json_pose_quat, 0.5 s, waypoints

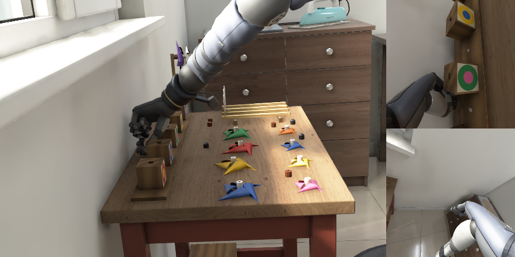R 545 -226 389, 0 0 -100, 100 0 0, 96, tips 15 -12 123, 21 106 124, 4 106 125, -13 107 122, -28 104 102. L 571 506 23, 8 56 -83, -99 15 0, 2, tips 15 -35 125, 16 -59 126, 6 -44 68, -10 -41 61, -21 -40 55. Base. Camera -263 1243 393, 64 -71 -29, -76 -65 -8
{"right": {"position": [0.545, -0.226, 0.389], "rotation": [0.000, -0.707, -0.707, 0.001], "gripper": 0.096, "thumb": [0.015, -0.012, 0.123], "index": [0.021, 0.106, 0.124], "middle": [0.004, 0.106, 0.125], "ring": [-0.013, 0.107, 0.122], "little": [-0.028, 0.104, 0.102]}, "left": {"position": [0.571, 0.506, 0.023], "rotation": [0.223, -0.623, 0.725, 0.192], "gripper": 0.002, "thumb": [0.015, -0.035, 0.125], "index": [0.016, -0.059, 0.126], "middle": [0.006, -0.044, 0.068], "ring": [-0.010, -0.041, 0.061], "little": [-0.021, -0.040, 0.055]}, "base": [0.000, 0.000, 0.000]}

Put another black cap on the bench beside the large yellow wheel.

{"left": {"position": [0.521, 0.479, 0.064], "gripper": 0.000, "thumb": [0.016, -0.043, 0.122], "index": [0.017, -0.051, 0.124], "ring": [-0.010, -0.041, 0.059], "little": [-0.021, -0.041, 0.054]}}
